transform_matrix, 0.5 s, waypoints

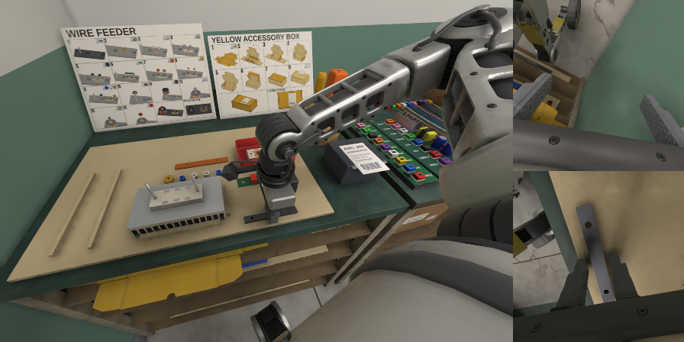R 309 -198 26, 0 0 -100, 95 -30 0, 27. L 20 375 246, 0 0 -100, 0 100 0, 110. Base. Head -30 45. Camera 110 -41 409, 61 -36 -70, -51 -86 0
right matrix: 0.299 0.954 -0.002 0.309 0.954 -0.299 -0.001 -0.198 -0.002 -0.002 -1.000 0.026; gripper: 0.027
left matrix: -1.000 0.000 0.000 0.020 0.000 1.000 0.000 0.375 0.000 0.000 -1.000 0.246; gripper: 0.110
base: 0.000 0.000 0.000
head: -0.531 0.781

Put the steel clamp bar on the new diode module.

right matrix: 0.299 0.954 -0.002 0.309 0.954 -0.299 -0.001 -0.198 -0.002 -0.002 -1.000 0.024; gripper: 0.000
